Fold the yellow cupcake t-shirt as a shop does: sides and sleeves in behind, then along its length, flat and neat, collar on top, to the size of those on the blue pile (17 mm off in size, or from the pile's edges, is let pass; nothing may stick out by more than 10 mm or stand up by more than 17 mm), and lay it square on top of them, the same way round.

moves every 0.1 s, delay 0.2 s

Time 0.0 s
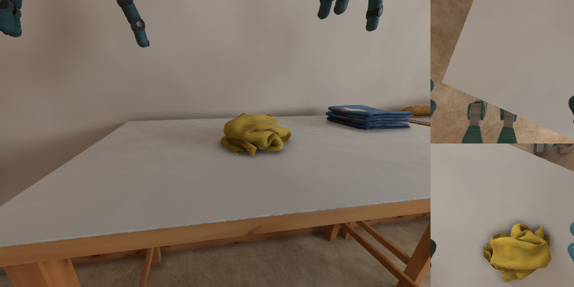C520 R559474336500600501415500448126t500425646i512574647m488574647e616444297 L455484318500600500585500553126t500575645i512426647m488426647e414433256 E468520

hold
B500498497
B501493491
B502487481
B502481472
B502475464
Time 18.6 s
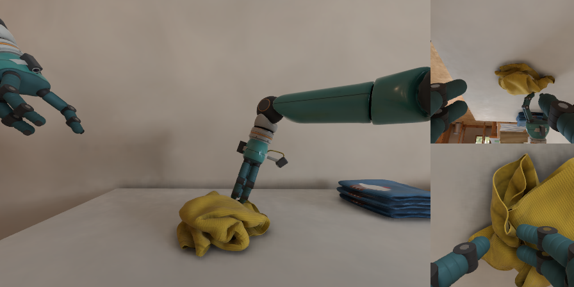C500 R515534363465594500485495401024t500480645i512521646m488521646e579484302 L427493329563578498502500600070t500545646i512458647m488458647e371453258 E500500

Rt500505500i500496500m500496500
Rt500505500i500496500m500496500
Rt500505500i500496500m500496500
Rt500505500i500496500m500496500
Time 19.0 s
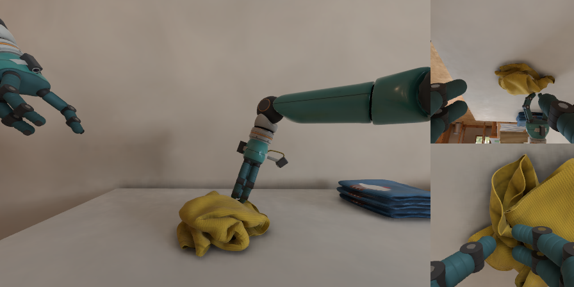C500 R515534363465594500485495401013t500486645i512517646m488516646e579484302 L427493329563578498502500600070t500545646i512458647m488458647e371453258 E500500

Rt500505500i500496500m500496500
Rt500505500i500496500m500496500
Rt500505500i500496500m500496500
Rt500505500i500495500m500496500
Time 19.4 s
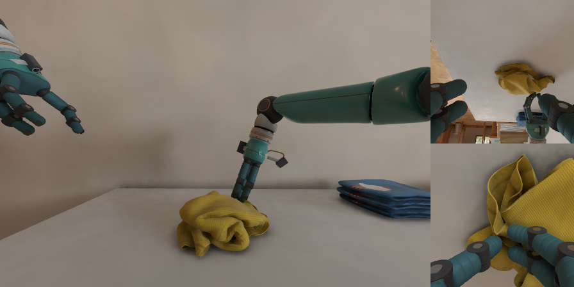C500 R515534363465594500485495401003t500492645i512512646m488512646e579484302 L427493329563578498502500600070t500545646i512458647m488458647e371453258 E500500

Rt500505500i500495500m500496500
Ri500495500m500496500
Ri500495500m500495500
Ri500494500m500495500
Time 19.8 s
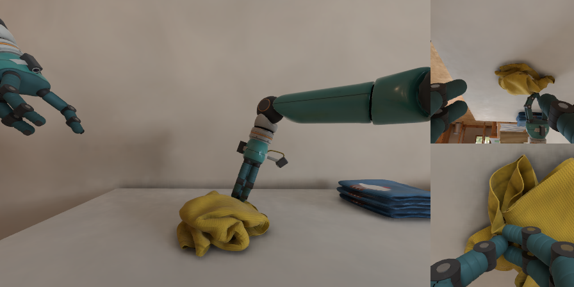C500 R515534363465594500485495401000t500497646i512508647m488508647e579484302 L427493329563578498502500600070t500545646i512458647m488458647e371453258 E500500

Ri500494499m500494499
Rt500504499i500497499m500497499
Rt500515492i500488494m500488494
Rt500526483i500480489m500480489
Rt500531477i500476485m500475485
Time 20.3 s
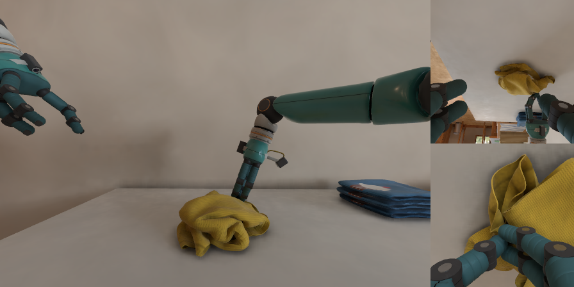C500 R515534363465594500485495401000t500496647i512504648m488505647e579484302 L427493329563578498502500600070t500545646i512458647m488458647e371453258 E500500

Rt500528479m500477486
Rt500525481i500479487
R500500499t500521484i500483490m500482490
R500501498
